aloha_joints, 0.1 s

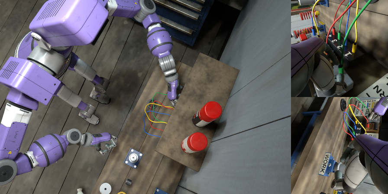R joints 61 83 -88 133 -27 -38 31, 387 -268 98, 65 -36 -67, 41 91 -8, 13, tips 18 27 107, 17 67 108, 6 44 74, -10 40 66. L joints 71 43 -63 97 45 -31 -68, 613 115 134, 86 8 -51, 6 97 25, 13, tips 17 -27 106, 17 -67 108, 7 -43 73, -10 -40 65. Torso joints 428. Base. Camera 538 -286 1320, -9 26 -96, 90 43 3
[1.232, 0.758, -1.107, 1.688, 0.791, -0.544, -1.179, 0.14, 0.017, -0.027, 0.106, 0.017, -0.067, 0.108, 0.007, -0.043, 0.073, -0.010, -0.040, 0.065, 1.058, 1.442, -1.544, 2.319, -0.472, -0.658, 0.533, 0.13, 0.018, 0.027, 0.107, 0.017, 0.067, 0.108, 0.006, 0.044, 0.074, -0.010, 0.040, 0.066, 0.428, 0.000, 0.000, 0.000]

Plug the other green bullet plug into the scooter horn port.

[1.188, 0.811, -1.062, 1.817, 0.721, -0.609, -1.092, 0.14, 0.017, -0.027, 0.106, 0.017, -0.067, 0.108, 0.006, -0.043, 0.074, -0.010, -0.040, 0.066, 1.058, 1.442, -1.544, 2.319, -0.472, -0.658, 0.533, 0.14, 0.018, 0.027, 0.107, 0.017, 0.067, 0.108, 0.006, 0.044, 0.074, -0.010, 0.040, 0.066, 0.428, 0.000, 0.000, 0.000]
